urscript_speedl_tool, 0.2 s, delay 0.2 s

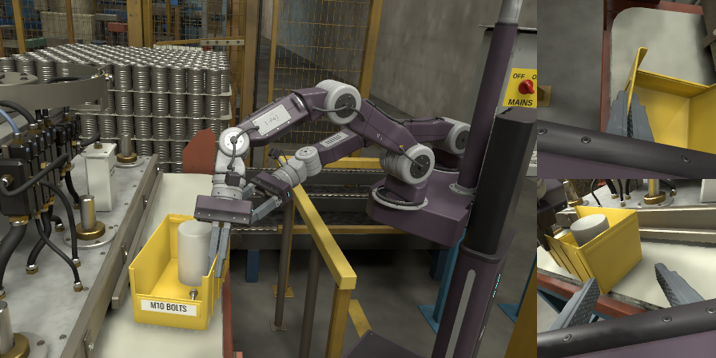R -50 473 966, -71 38 -59, -64 0 77, 79. L -75 475 711, -7 81 -58, -100 -2 9, 3. Camera 1450, 2 36 93, 100 -6 0

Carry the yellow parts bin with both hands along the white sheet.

speedl(in_tool([0.000, 0.000, 0.000, 0.00, 0.00, 0.00]), a=5) # right
rq_move(72) # right
speedl(in_tool([0.000, 0.000, 0.000, 0.00, 0.00, 0.00]), a=5) # left
rq_move(254) # left
